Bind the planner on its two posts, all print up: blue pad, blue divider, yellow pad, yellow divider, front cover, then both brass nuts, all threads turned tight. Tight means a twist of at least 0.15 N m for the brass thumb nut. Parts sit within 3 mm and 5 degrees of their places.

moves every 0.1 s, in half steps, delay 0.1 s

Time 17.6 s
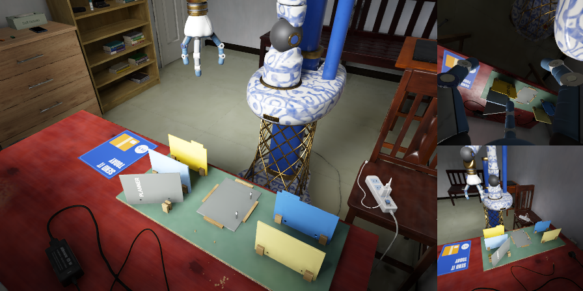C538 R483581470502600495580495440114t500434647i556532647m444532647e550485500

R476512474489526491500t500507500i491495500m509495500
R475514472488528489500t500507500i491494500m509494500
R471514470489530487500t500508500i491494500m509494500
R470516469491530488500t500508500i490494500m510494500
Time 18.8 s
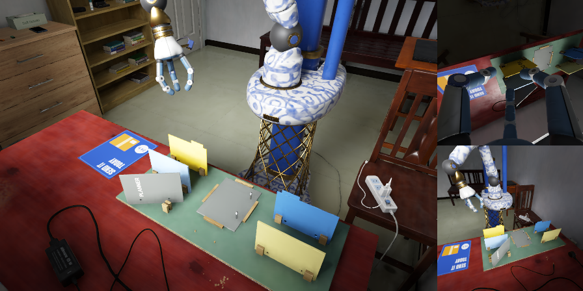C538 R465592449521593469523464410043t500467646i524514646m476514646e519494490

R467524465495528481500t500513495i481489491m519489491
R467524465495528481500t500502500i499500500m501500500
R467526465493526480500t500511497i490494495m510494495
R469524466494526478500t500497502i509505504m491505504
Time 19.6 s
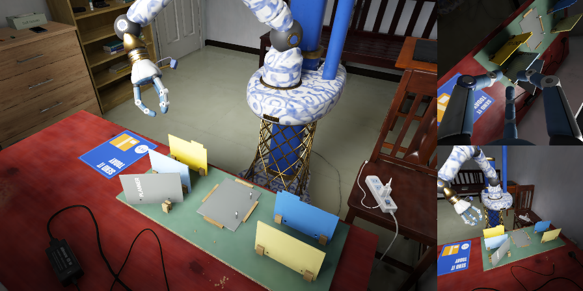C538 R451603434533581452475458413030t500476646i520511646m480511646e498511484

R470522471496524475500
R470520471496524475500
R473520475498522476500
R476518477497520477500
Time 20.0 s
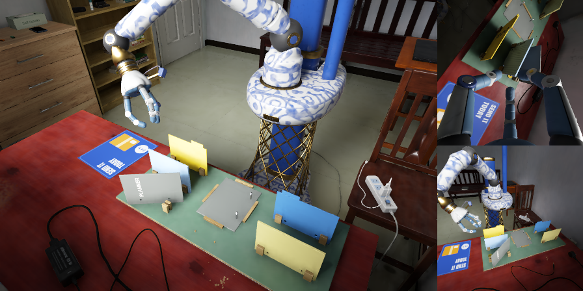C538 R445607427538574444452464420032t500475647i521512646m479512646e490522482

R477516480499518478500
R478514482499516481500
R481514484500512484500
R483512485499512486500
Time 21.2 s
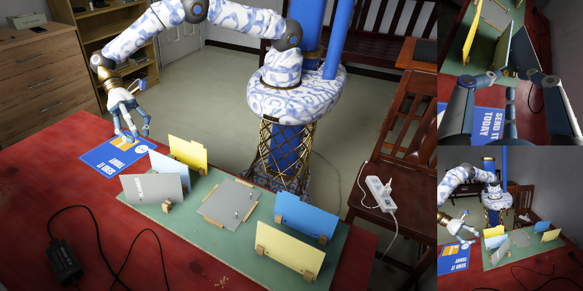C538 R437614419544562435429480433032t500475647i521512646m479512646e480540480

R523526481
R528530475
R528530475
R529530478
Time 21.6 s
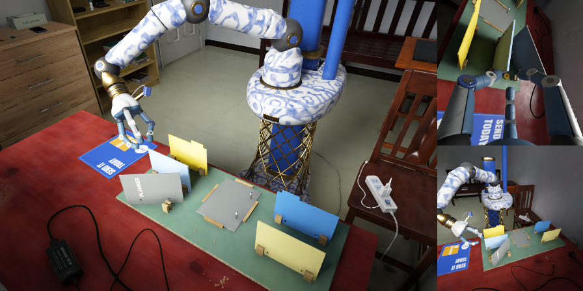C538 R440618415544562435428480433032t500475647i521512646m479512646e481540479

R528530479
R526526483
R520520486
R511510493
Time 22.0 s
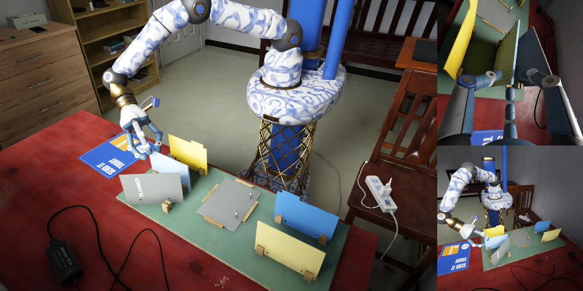C538 R446625411544562435429480433032t500475647i521512646m479512646e482540476

hold
hold
Rt500510500i494497500m506497500
Rt500518496
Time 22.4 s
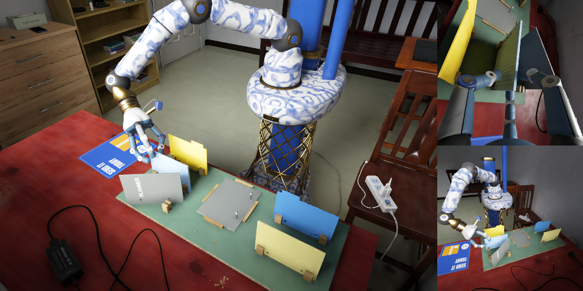C538 R448626410544562435429480433032t500475647i521512646m479512646e482540476

Rt500519495
Rt500520492
Rt500519491i499499500m501499500
R500500500500502500500t500518492i498496500m502497500
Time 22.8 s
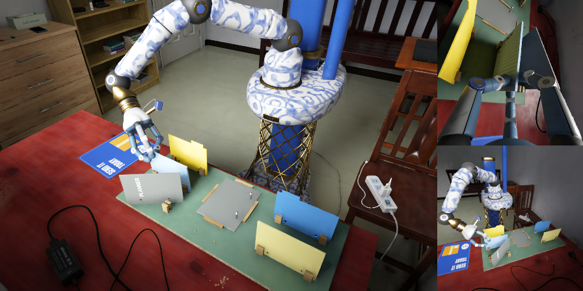C538 R448626410544562435429480433014t500493643i516511647m484510647e482540476

Rt500518492i498492500m502494500
Rt500518490i497486498m503490499
Rt500519489i497482496m504486497
Ri494480493m505482494
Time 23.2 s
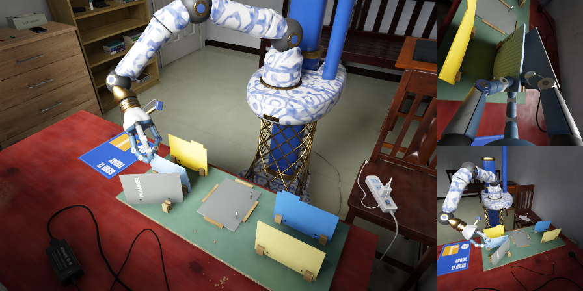C538 R448626410543562434428480434012t500499644i516514649m484513648e482539476

Rm506481493
hold
R502496501
R503480502i499493497m501494497
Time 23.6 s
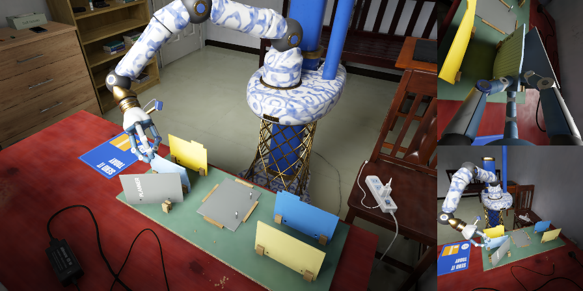C538 R448626410543562434428480434011t500498645i516513648m484512648e482539476

R504460505i499490496m501492496
R505450503501502498500i500488496m500489496
R508450498501506494500i499483494m501483494
R522458490503518483500i496482494m504482494
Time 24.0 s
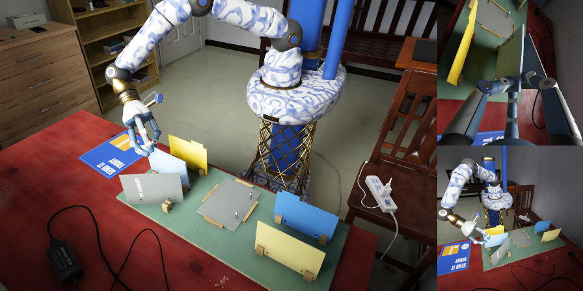C538 R448619411543562434427480434013t500500644i516515648m484515647e484534477

R540466484507532472500i493480492m507480493
R559470481508542463500
R574474480507546456500
R590478481508548451500e545440503
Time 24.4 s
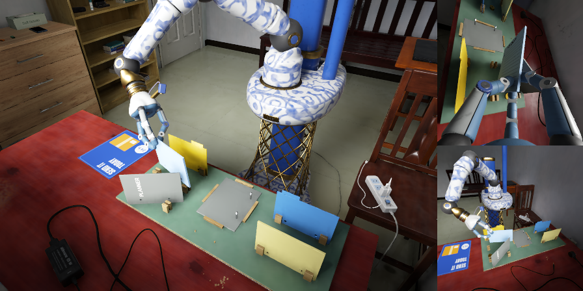C538 R456611408539557428413497451012t500499645i516513647m485514647e490523478

R603480481507546448500
R612486482505544447500
R615492486503542446500
R614502487503540444500
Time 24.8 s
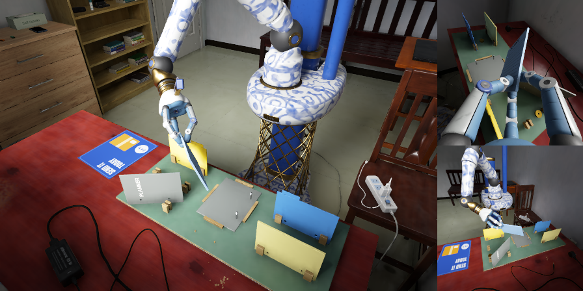C538 R477607403531548418407533484012t500499645i516513647m485514647e499511479

R603512490502538445500
R590526492501536443500
R576538496497536441500
R555552497496534440500
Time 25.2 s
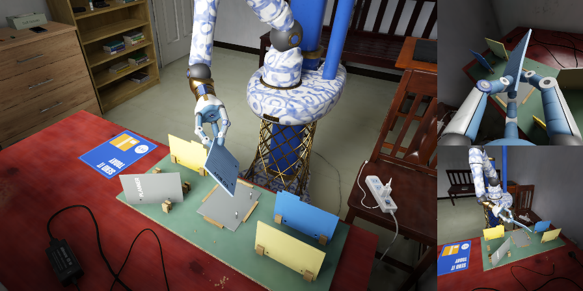C538 R499609401523538410427568510012t500498645i516513647m485513647e502509479

R535560499495532441500
R516568500494528443500
R502570501494522450500
R492560502495516465500
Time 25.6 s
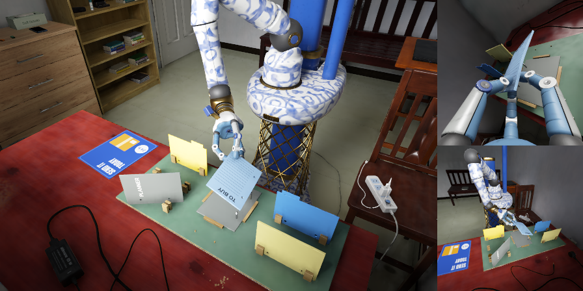C538 R508622400515526405467592520012t500498645i516513647m485513647e489526475

R489546503497510477500
R492526502
R497508501
hold
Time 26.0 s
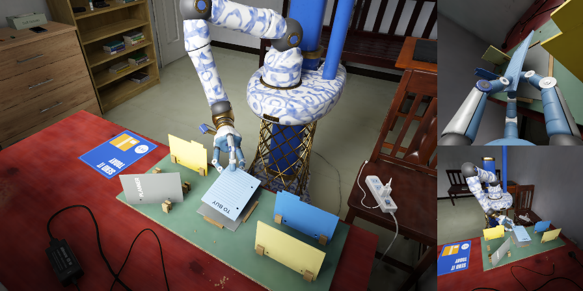C538 R506632400511521403487597520012t500498645i516513646m485513646e482540476

hold
R499512497490500501500
R499522495480500502500
R498524496482500503500
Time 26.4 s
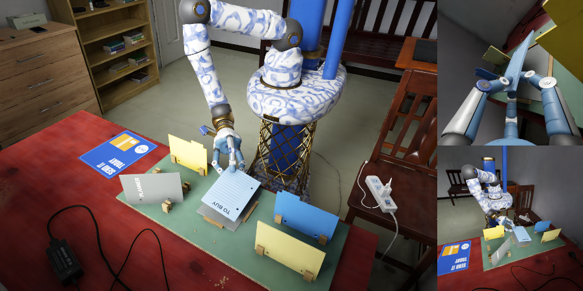C538 R506634400511517402486598515012t500498645i516513646m485513646e481543475

R500518500
R502514501499500502500
R501510498503500502500
R501510498512500507500
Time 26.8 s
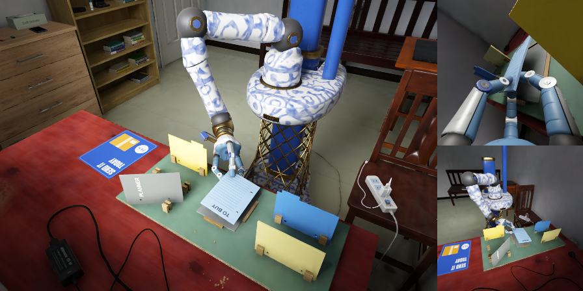C538 R506637400511511401485598510012t500498645i516513646m485513646e478552475

R501508498520500509500
R500506500515500506500
hold
R500502500502500501500i499495500
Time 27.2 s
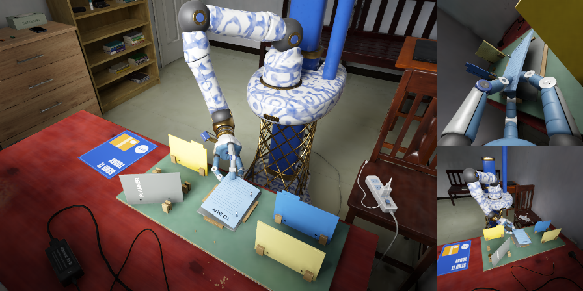C538 R506639399510521403480596519011t500497646i516512646m485511646e480547473

Ri499492500m505488495
Ri498487500
Rt500515491i496491499m505493497
Rt500505497i500496499m501497499
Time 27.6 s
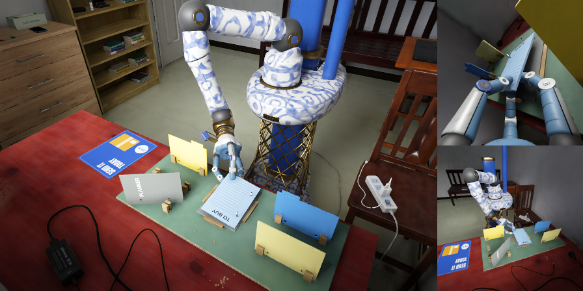C538 R506639399510522403480596520012t500498645i515515648m484511647e481547473

R501500503t500499500i501500499m500500499
Rt500499500i502500499m499501500
R500500504t500499499i503501499m498501499
R498500511t500499499i504501500m497502500
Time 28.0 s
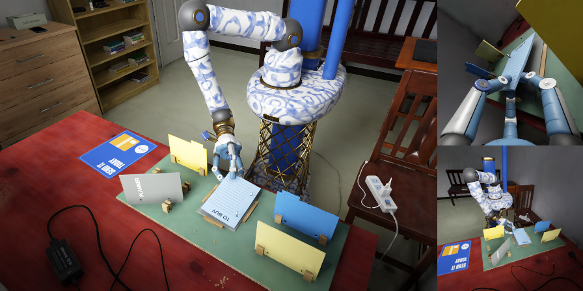C538 R506639400510522403480596520015t500495646i515516647m484511647e481547473

R498498515t500493500i507502500m494503500
R499498518t500479500i512502499m488506500
R499498522t500482500i509500499m491504500
R497498526t500489500m494502500
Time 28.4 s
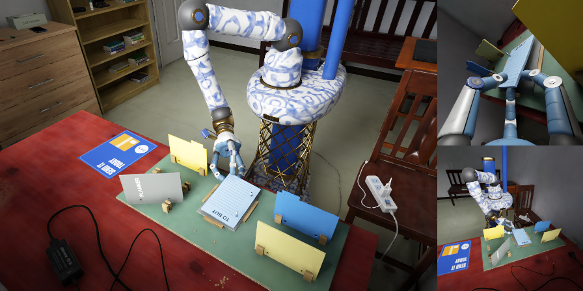C538 R506639403510522403480596520035t500482646i524518647m476515646e480546474

R498496524i500498500m499499500
R505490507500496507500i498497500m502498500
R512484486502492517500i496497500m503498500
R521474464505486531500i496497500m504498500
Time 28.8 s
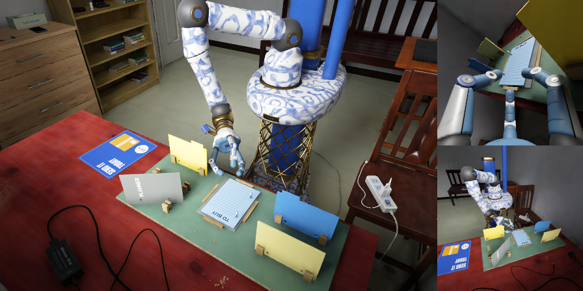C538 R506637406511523403476595520040t500476646i526515646m474515646e480545477

R528464447506480545500i496497500m504498500
R539458433506470561500
R545456422505462570500
R546456420504458572500m501499500
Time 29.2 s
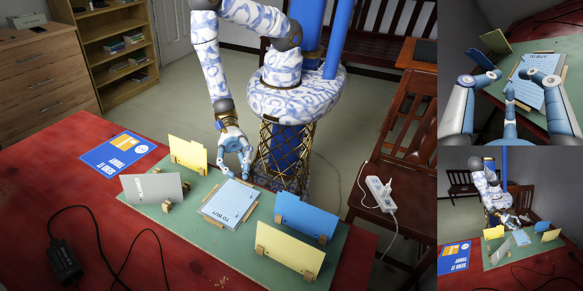C538 R513630394518532407440578515034t500476646i522512646m478513646e489532467

R543458426502454573500
R540464435500450572500
R534470446497450570500
R525474457496446567500
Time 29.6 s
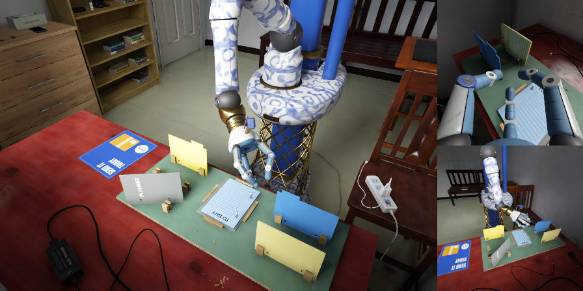C538 R522622379529545416408536487033t500476646i522512646m478512646e507517458

R518478469493444563500
R510484478492444558500
R506488485490448552500
R504492489494460538500
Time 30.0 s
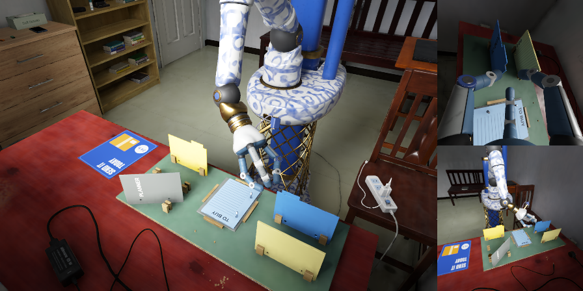C538 R526618373538557427414492449033t500476646i521512646m478512646e517511455

R504496493496474523500
R500500496497486512500
hold
hold
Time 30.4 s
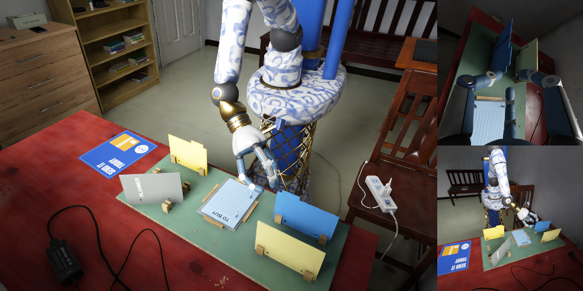C538 R527618371541561432427477435033t500476646i521512646m478512646e520511454

R502498501
R503500499
R512512495
R520524489
R528530484501502498500
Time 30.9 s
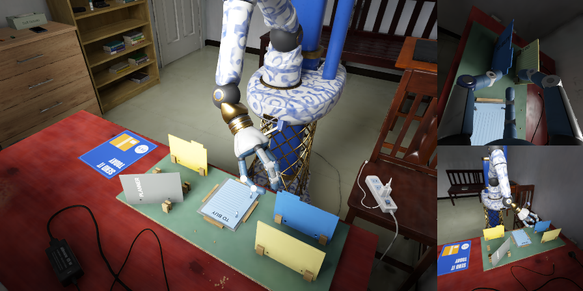C538 R528619371541561432427477435033t500476646i521512646m478512646e520511453

R529528482
R524524486
R518518489
R510510494
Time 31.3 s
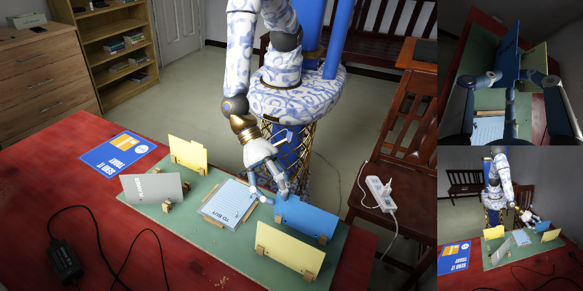C538 R534625367541561432426478436033t500476646i521512646m478512646e520515449

hold
hold
hold
Rt500506501i496498501m504498501
Rt500509500
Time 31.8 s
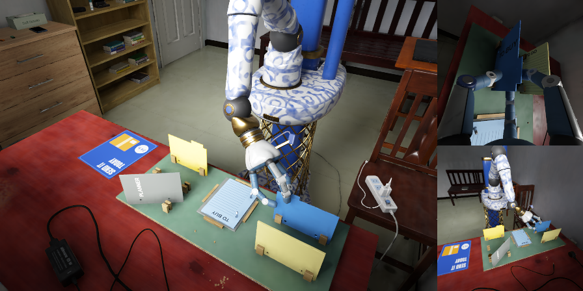C538 R535626367541561432426478436033t500476646i521512646m478512646e520516448

Rt500510499i496498501m504498501
Rt500511497i495497500m505497500
Rt500512496i494497499m506497499
Rt500511496i495497499m506497499
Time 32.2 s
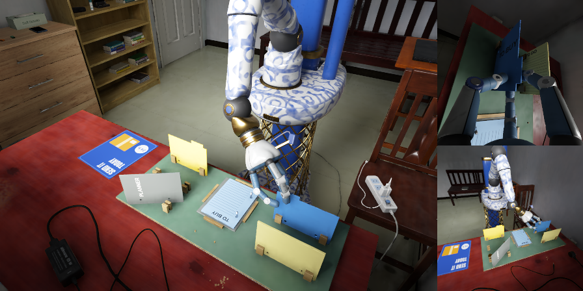C538 R535626367541561432426478436016t500489645i516509648m484509648e520516448

Rt500511495
Rt500510496i496497499m504497499
Rt500509497i494496498m505495498
Rt500509498i494494498m506493498
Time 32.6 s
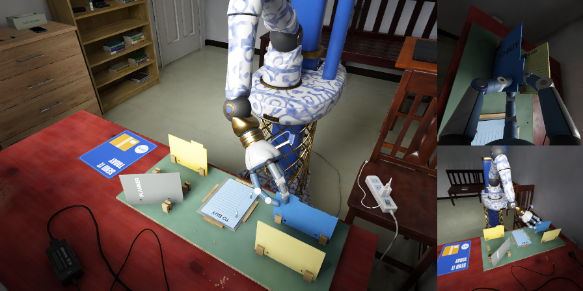C538 R535626367541561432426478436008t500496643i514509648m487510648e520516448

Rt500510496i494492497m506491497
Rt500510495i494490496m506489495
R500496500i494488495m505488495
R501480503
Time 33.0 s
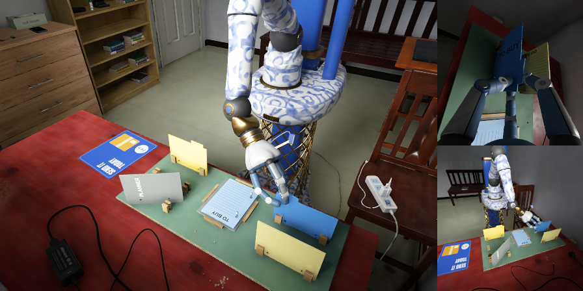C538 R535626367541561432426478436007t500497645i513509648m487509648e520516448

R503462506
R503460506
R500470504502504497500
R492486509505516487500
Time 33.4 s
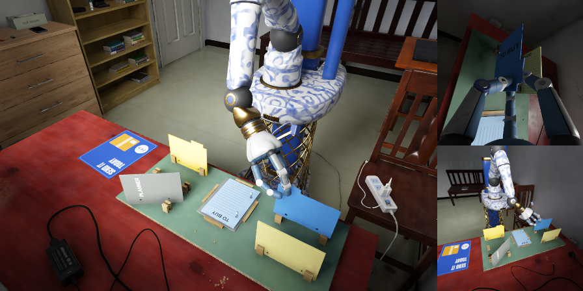C538 R535619368541561432426478436007t500497645i513509648m487509648e522512451

R488496516508528475500
R483502520511540465500
R482506527512546459500
R479506532511550453500
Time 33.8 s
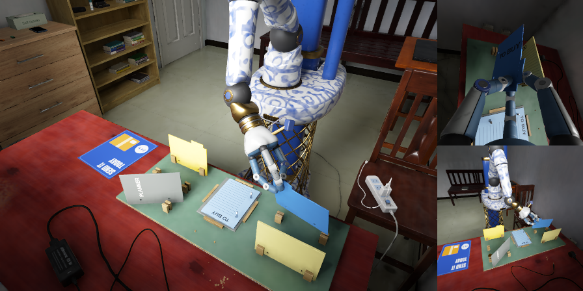C538 R532618371536558427411499455007t500497645i513509648m487509648e521510454

R478508534509550452500
R474510536509548452500
R472512540508546451500
R469514542507544448500
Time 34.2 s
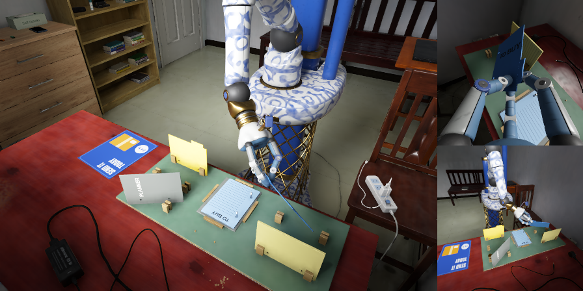C538 R527620379527552419406534490007t500497645i513509648m487509648e516510457

R466518543505544447500
R461520544503544446500e445528526
R460520546503542446500e442532531
R458522545502540445500
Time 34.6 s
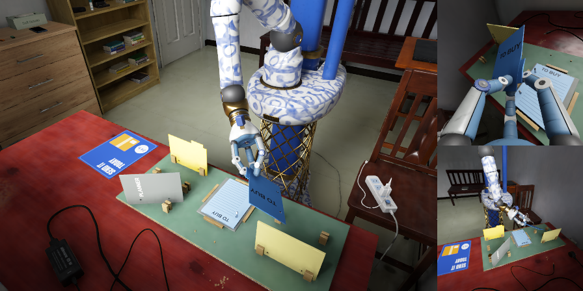C538 R519624388519546413429567520007t500497645i513509648m487509648e507515461

R457524542499538446500
R459526539498536448500
R463524536496532451500
R470522529496524463500
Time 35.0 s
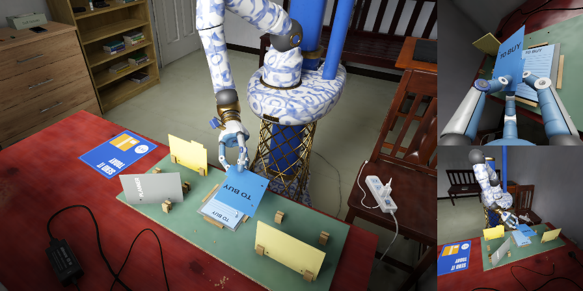C538 R510629397511539409468588534007t500497645i513509648m487509648e494523468

R477520519499514478500
R488512509499506490500
hold
hold
